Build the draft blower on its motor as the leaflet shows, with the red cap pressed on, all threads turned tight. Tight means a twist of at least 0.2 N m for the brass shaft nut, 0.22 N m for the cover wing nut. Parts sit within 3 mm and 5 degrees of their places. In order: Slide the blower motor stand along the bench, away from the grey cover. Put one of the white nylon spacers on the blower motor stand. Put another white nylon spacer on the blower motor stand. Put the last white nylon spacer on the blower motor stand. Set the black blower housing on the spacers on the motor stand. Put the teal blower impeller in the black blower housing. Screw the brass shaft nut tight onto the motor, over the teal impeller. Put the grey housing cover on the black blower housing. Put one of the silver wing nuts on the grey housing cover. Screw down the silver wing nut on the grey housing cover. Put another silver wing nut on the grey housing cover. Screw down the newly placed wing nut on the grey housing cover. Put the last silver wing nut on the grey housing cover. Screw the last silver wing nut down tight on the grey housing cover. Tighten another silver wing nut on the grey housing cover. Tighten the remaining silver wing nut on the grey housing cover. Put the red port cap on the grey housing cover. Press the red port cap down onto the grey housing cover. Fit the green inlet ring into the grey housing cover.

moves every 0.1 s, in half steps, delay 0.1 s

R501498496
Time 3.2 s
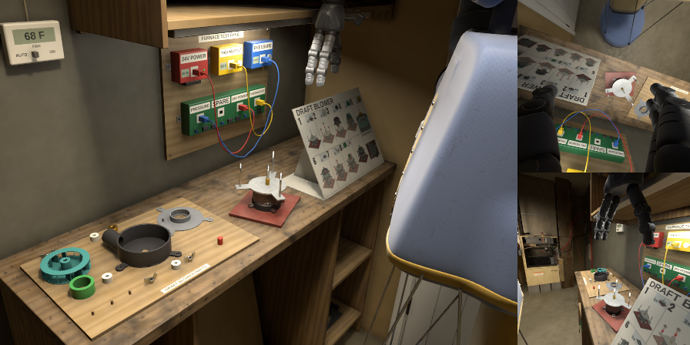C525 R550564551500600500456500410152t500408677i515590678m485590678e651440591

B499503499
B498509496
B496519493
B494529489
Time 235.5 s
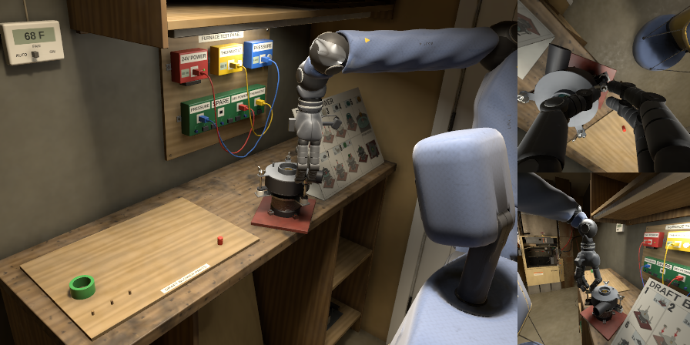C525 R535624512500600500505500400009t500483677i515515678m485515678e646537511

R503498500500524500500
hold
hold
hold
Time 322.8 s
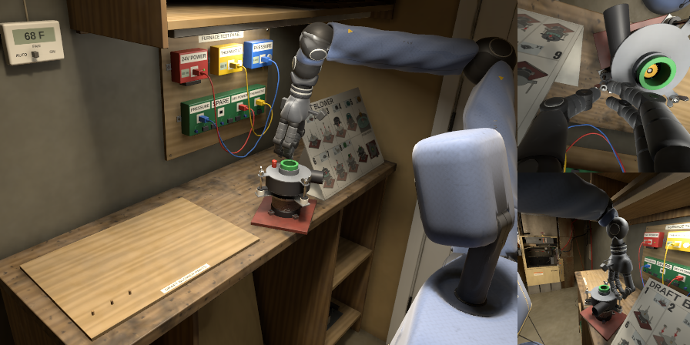C525 R527623550488599510452503412009t500483677i515514678m485515678e645547522

R502464494504490501500i500500501e508488489
R501460491503498502500i500502501e506484485
R500464486
R507472463500498497500t500499500
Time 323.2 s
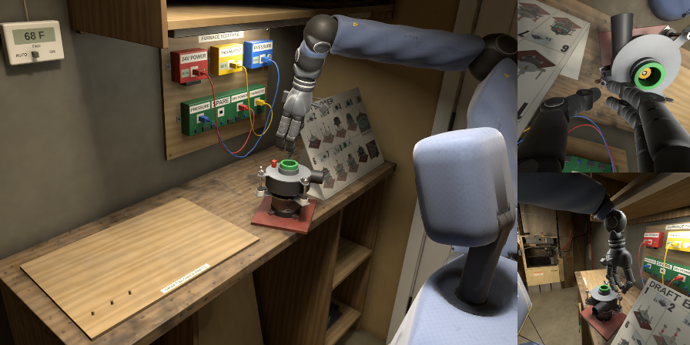C525 R528617549486598511460505409008t500484676i515514678m485515678e646544519

R513478433496496492500e502478477
R514484404493494490500e496464465
R513490389489492487500e492462463
R516506388489490485500e490474476
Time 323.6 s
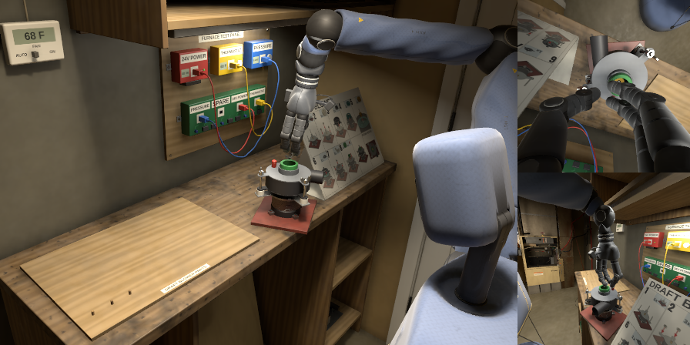C525 R530613534491599508463504407009t500483676i515515678m485515678e646539514

R519520398488490486500e493490490
R518524420490494490500
R514518443495496494500
R508510469
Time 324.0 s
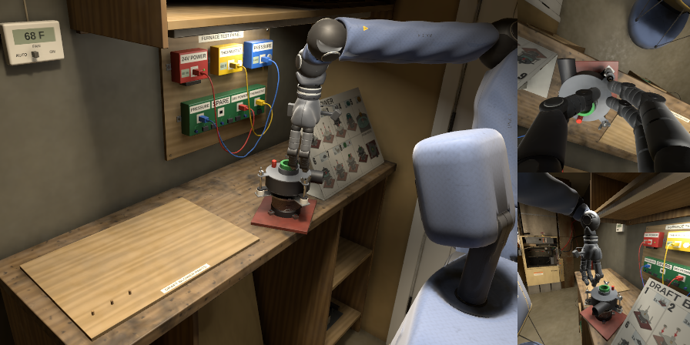C525 R534617515499600502468501405009t500483676i515515678m485515678e645535509

hold
hold
hold
R502510497
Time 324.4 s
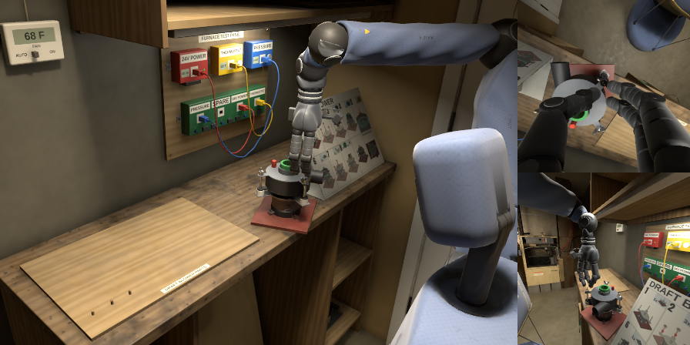C525 R535618513500600501469501405009t500483676i515515678m485515678e645535510

R505522496500502500500
R505526496
R502520497499506502500
R501510498499528502500e505512511
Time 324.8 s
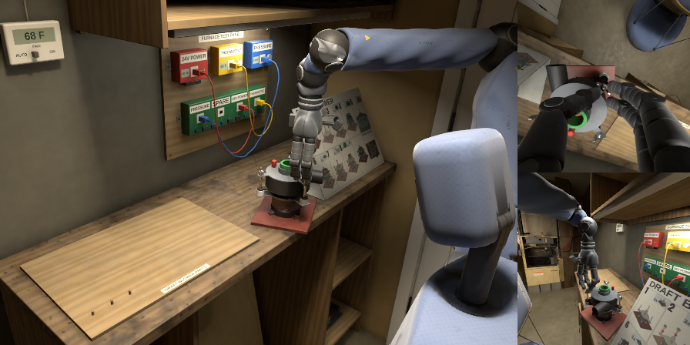C525 R536623513500600501468501405009t500483676i515515678m485515678e646537512

R502502501500552500500e501506508
R502496501500564500500
R502498501500566500500
R503498500500564500500t500501500e501510508
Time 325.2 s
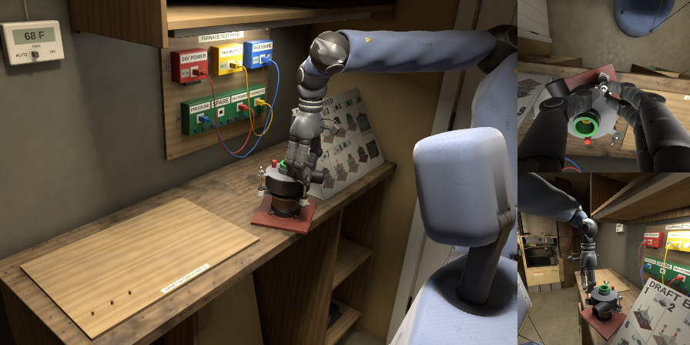C525 R536624513500600500435500424009t500483676i515515678m485515678e646539514

R504496498500560500500
R504496498500538500500
R501496498500518500500
hold
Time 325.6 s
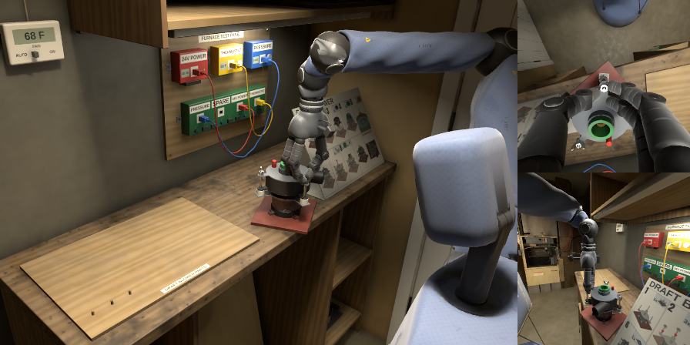C525 R536624514500600500414500448010t500483677i515516679m485515678e646540515

Rt500501500i500499499
R501498496500510500500
R501498496500520500500
R501496496500528500500e504504501
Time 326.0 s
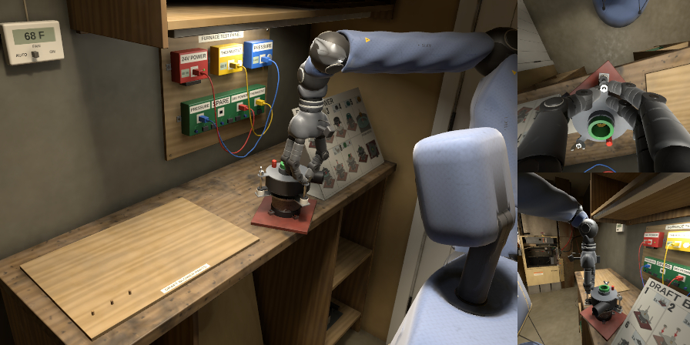C525 R536624514500600500414500449010t500483677i515516678m485515678e646540515

R501496496500524500500t500502500i500498499
hold
hold
R499496494502494501500t500497499i500503499m500504500
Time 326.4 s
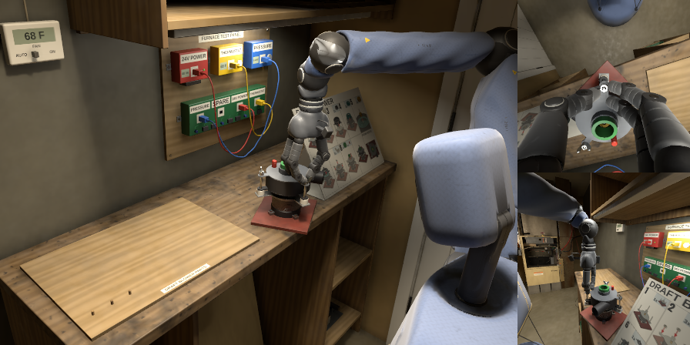C525 R536624514500600500410500456010t500483677i515516678m485515678e646540515

R499496494502476501500t500487499i500513499m500513500
R497494493499464502500t500476499i500524499m500521500e506500499
R499492494499462502500t500472499i500529499m500519500
R499484494500474500500t500483499i500516500
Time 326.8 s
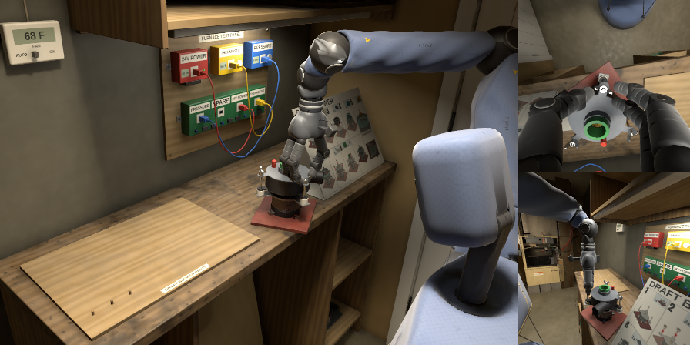C525 R536623513500600500422500437041t500467676i515531677m485529678e646540514

R501476496500488500500t500497500i500504501
R498466496t500504501i500497501e502484484
R496464492e497478476
R484470478501506498500e485478480
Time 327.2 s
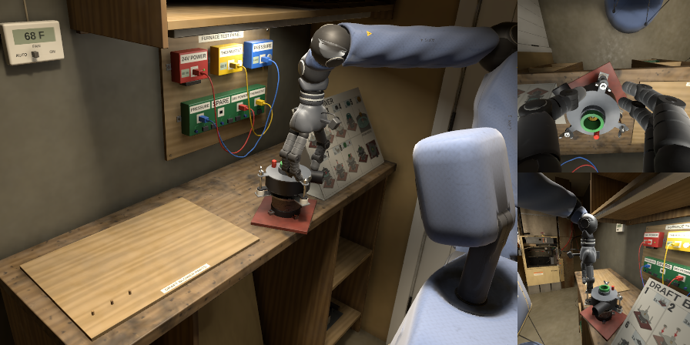C525 R536618513500600500428500431057t500459676i515540678m485538678e646537512

R469478461501514498500i500499500e472482487
R450478442500524500500e458480490
R438476429500532500500e448478487
R435476422500536500500e442478485
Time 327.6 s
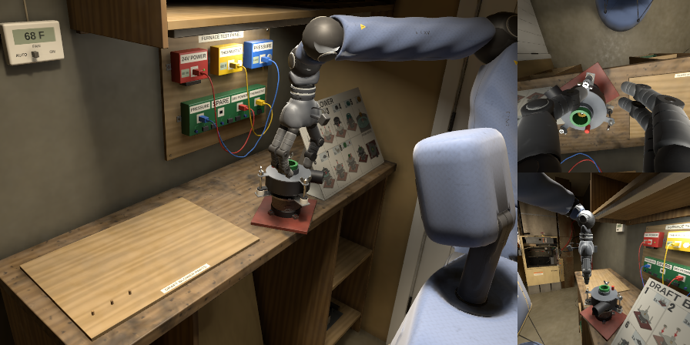C525 R528613504500600500419500441055t500460676i515539678m485538678e640532507

R440476425499534502500e445480488
R451478441499524502500e458484490
R467484460499514502500e476484483
R485492480e494492488
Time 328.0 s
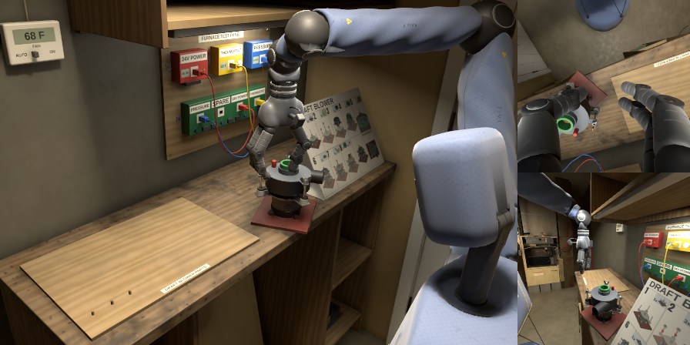C525 R516609490501600501409501459055t500460676i515539678m485538678e628526503

R497494490
hold
hold
hold
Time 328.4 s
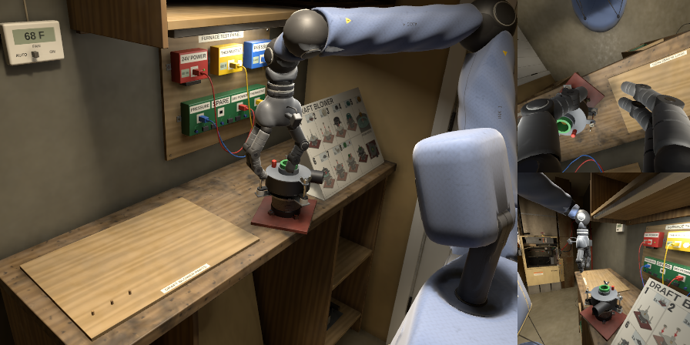C525 R515609489500600500408500460055t500460676i515539678m485538678e626524500

hold
hold
hold
hold
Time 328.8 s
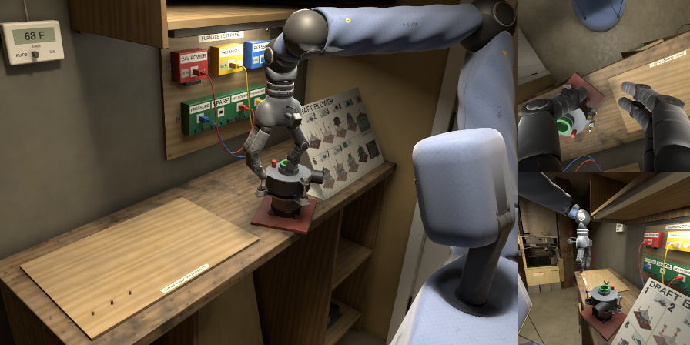C525 R515609489500600500408500460055t500460676i515539678m485538678e626524501

hold
hold
hold
hold
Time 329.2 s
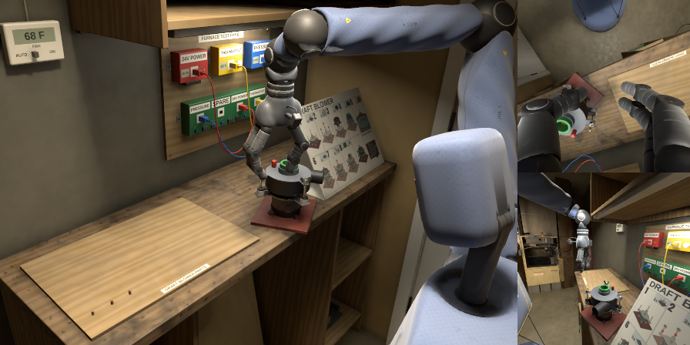C525 R515609489500600500408500460055t500460676i515539678m485538678e627524501

done
